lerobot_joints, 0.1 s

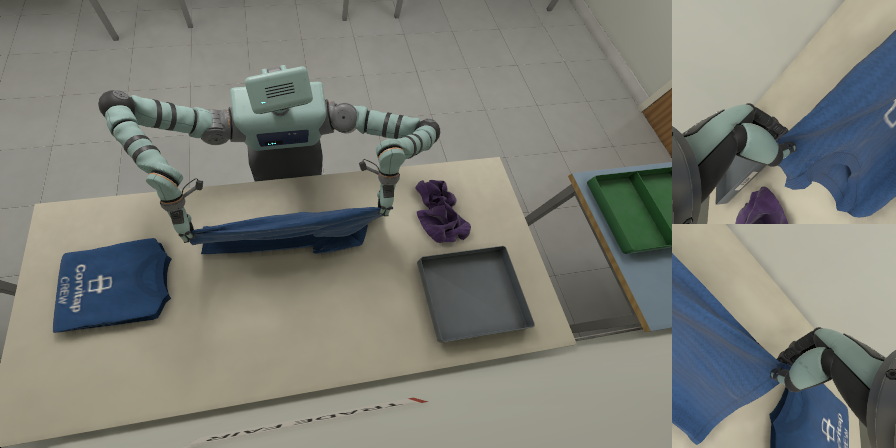R joints 15 129 15 114 126 -66 59, 504 -320 201, -7 0 -100, 100 -1 -7, 2, tips 14 34 103, 18 49 105, 5 49 105. L joints 74 88 -20 120 123 -115 88, 503 292 208, -6 0 -100, -100 1 6, 0, tips 15 -38 102, 17 -51 106, 5 -48 105. Torso joints 116. Base. Camera 957 3 1202, -38 12 -92, 16 99 6
{"right_j1.pos": 15.1, "right_j2.pos": 129.1, "right_j3.pos": 15.0, "right_j4.pos": 114.4, "right_j5.pos": 125.7, "right_j6.pos": -65.6, "right_j7.pos": 58.6, "right_grip.pos": 3, "right_thumb_x.pos": 14.3, "right_thumb_y.pos": 34.2, "right_thumb_z.pos": 102.9, "right_index_x.pos": 17.6, "right_index_y.pos": 49.0, "right_index_z.pos": 105.3, "right_middle_x.pos": 4.8, "right_middle_y.pos": 49.1, "right_middle_z.pos": 104.8, "left_j1.pos": 74.3, "left_j2.pos": 88.4, "left_j3.pos": -20.5, "left_j4.pos": 120.0, "left_j5.pos": 122.7, "left_j6.pos": -114.9, "left_j7.pos": 88.1, "left_grip.pos": 0, "left_thumb_x.pos": 15.2, "left_thumb_y.pos": -38.0, "left_thumb_z.pos": 101.7, "left_index_x.pos": 17.5, "left_index_y.pos": -50.6, "left_index_z.pos": 105.6, "left_middle_x.pos": 5.2, "left_middle_y.pos": -48.2, "left_middle_z.pos": 104.8, "t1.pos": 116.5, "forward.pos": 0.0, "left.pos": 0.0, "turn_left.pos": 0.0}

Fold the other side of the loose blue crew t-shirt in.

{"right_j1.pos": 8.9, "right_j2.pos": 131.4, "right_j3.pos": 17.2, "right_j4.pos": 112.1, "right_j5.pos": 125.1, "right_j6.pos": -61.4, "right_j7.pos": 56.4, "right_grip.pos": 0, "right_thumb_x.pos": 17.1, "right_thumb_y.pos": 63.6, "right_thumb_z.pos": 85.7, "right_index_x.pos": 16.3, "right_index_y.pos": 26.4, "right_index_z.pos": 94.0, "right_middle_x.pos": 3.9, "right_middle_y.pos": 38.1, "right_middle_z.pos": 99.5, "left_j1.pos": 73.5, "left_j2.pos": 85.8, "left_j3.pos": -21.8, "left_j4.pos": 118.4, "left_j5.pos": 119.6, "left_j6.pos": -114.6, "left_j7.pos": 87.1, "left_grip.pos": 0, "left_thumb_x.pos": 17.7, "left_thumb_y.pos": -63.4, "left_thumb_z.pos": 86.4, "left_index_x.pos": 16.5, "left_index_y.pos": -27.0, "left_index_z.pos": 94.3, "left_middle_x.pos": 4.5, "left_middle_y.pos": -37.2, "left_middle_z.pos": 98.8, "t1.pos": 116.5, "forward.pos": -0.1, "left.pos": 0.1, "turn_left.pos": 0.0}
